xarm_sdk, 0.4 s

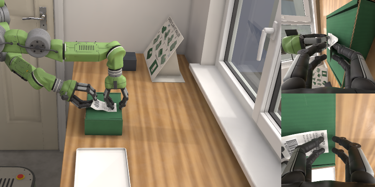R 663 -139 96, 8 -1 -100, 100 -2 8, 20, tips 18 -18 146, 18 18 146, -18 18 147, -18 -18 146. L 560 -136 119, 93 -3 -36, -35 2 -93, 17, tips 18 20 146, 18 -13 146, -18 -10 146, -18 19 146. Base. Camera 607 -1648 954, 9 88 -47, 100 -7 7
right.set_servo_cartesian([662.9, -139.1, 96.0, 175.5, 0.3, 88.6])
right.set_gripper_position(133)
right.move_thumb(18.5, -17.9, 146.2)
right.move_index(18.4, 17.9, 146.4)
right.move_middle(-18.4, 17.6, 146.5)
right.move_ring(-18.4, -17.6, 146.5)
left.set_servo_cartesian([559.8, -135.9, 119.5, -110.8, 0.3, -91.7])
left.set_gripper_position(112)
left.move_thumb(18.4, 20.0, 146.3)
left.move_index(18.4, -12.6, 145.8)
left.move_middle(-18.4, -10.3, 145.5)
left.move_ring(-18.4, 19.2, 146.0)
base.move(0.0, 0.0, 0.0)

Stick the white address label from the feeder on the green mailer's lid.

right.set_servo_cartesian([661.3, -139.6, 86.7, 175.6, 0.1, 88.6])
right.set_gripper_position(147)
right.move_thumb(18.5, -19.5, 146.9)
right.move_index(18.4, 17.7, 145.9)
right.move_middle(-18.4, 17.4, 146.0)
right.move_ring(-18.4, -21.6, 148.6)
left.set_servo_cartesian([559.5, -137.4, 119.4, -110.9, 0.2, -91.8])
left.set_gripper_position(227)
left.move_thumb(18.4, 25.5, 146.7)
left.move_index(18.4, -23.6, 146.8)
left.move_middle(-18.4, -24.1, 146.4)
left.move_ring(-18.4, 24.1, 146.9)
base.move(0.1, 0.0, 0.0)
